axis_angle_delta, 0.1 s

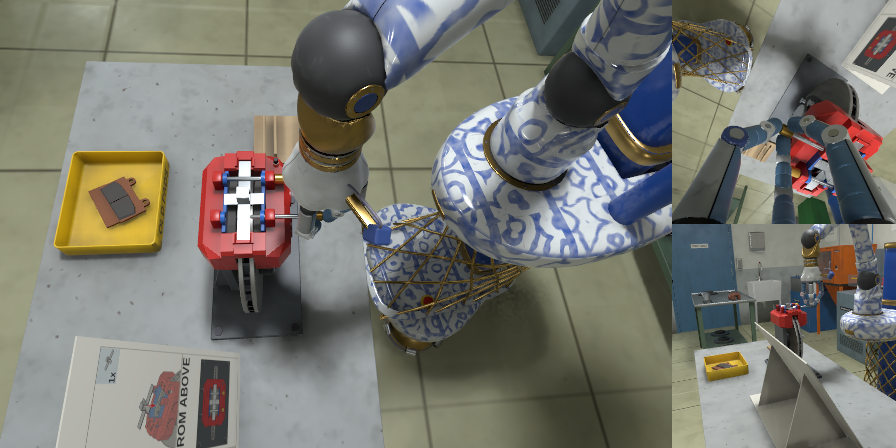R 479 80 281, 0 0 -100, 98 -21 0, 10, tips 0 -11 147, 12 6 147, -13 7 147. Base. Camera 570 286 754, -21 -36 -91, -95 28 11

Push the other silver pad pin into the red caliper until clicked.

position: 0.0 0.0 0.0; gripper: 1.2; thumb: 0.0 2.6 -1.8; index: -3.0 -1.7 -2.4; middle: 3.1 -1.7 -2.4
base: 0.0 0.0 0.0
